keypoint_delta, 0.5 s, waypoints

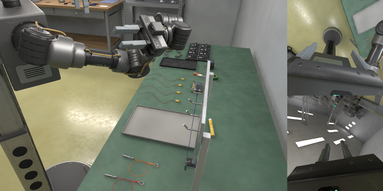R -57 181 540, -79 -17 -59, 38 62 -68, 34. L -279 205 1018, 0 100 0, 54 0 -84, 110. Camera 735, 0 55 83, 100 0 0

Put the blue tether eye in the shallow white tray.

R507575509583392498555395491 L499500500
